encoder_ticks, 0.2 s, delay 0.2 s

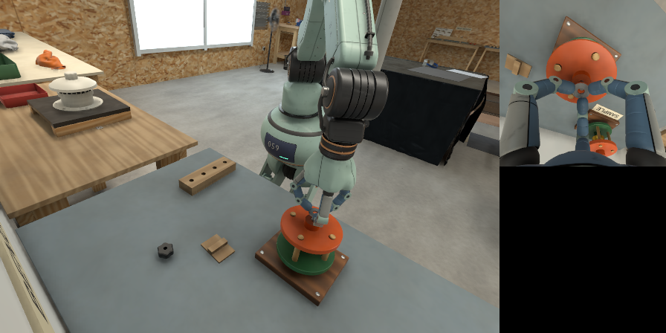R joints -37 36 86 -5 53 -50, 440 335 952, -1 0 -100, 0 100 0, 21, tips 0 -21 133, 16 8 132, -14 8 133. Torso joints 284. Base. Camera 846 460 1312, -67 -51 -55, -65 76 9
1632,2454,3028,1990,2650,1474,21,0,-21,133,16,8,132,-14,8,133,284,0,0,2048

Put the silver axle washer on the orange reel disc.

1634,2473,3032,1989,2627,1475,6,0,-19,131,14,7,131,-13,6,131,284,0,0,2048
